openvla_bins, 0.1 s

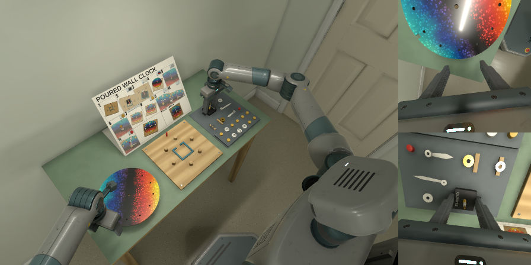R 56 -130 1292, -8 58 81, -72 53 -45, 55. L -322 335 861, -8 58 81, 94 31 -13, 80. Base. Camera 980, 8 -58 -81

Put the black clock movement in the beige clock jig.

128 126 126 128 128 128 85 128 128 128 128 128 128 159 128 128 128
